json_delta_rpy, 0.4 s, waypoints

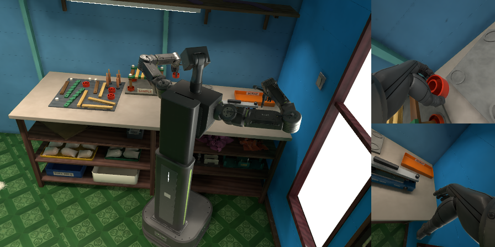R 451 -301 275, 0 0 -100, 100 0 0, 81, tips 13 -10 103, 18 89 104, 3 90 105, -11 90 102, -24 88 86. L 601 455 170, 0 -1 -100, -86 -50 0, 49, tips 13 -8 105, 18 -69 105, 3 -70 106, -11 -64 102, -23 -66 91. Base. Camera -1134 -584 1184, 71 37 -59, 52 -85 8

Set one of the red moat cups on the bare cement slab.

{"right": {"position": {"x": 0.0, "y": 0.1, "z": 0.0}}, "left": {"position": {"x": 62.8, "y": -7.5, "z": -85.2}, "rotation": {"roll": 0.4, "pitch": -0.2, "yaw": -0.5}, "grip": 0.43, "thumb": {"thumb_x": -0.3, "thumb_y": -12.0, "thumb_z": -1.0}, "index": {"index_x": 0.2, "index_y": 6.4, "index_z": -1.0}, "middle": {"middle_x": 0.4, "middle_y": 4.3, "middle_z": -1.2}, "ring": {"ring_x": 0.2, "ring_y": 1.6, "ring_z": -0.2}, "little": {"little_x": 0.1, "little_y": -0.7, "little_z": 0.0}}, "base": {"forward": -0.2, "left": 0.1, "turn_left": 0.0}}
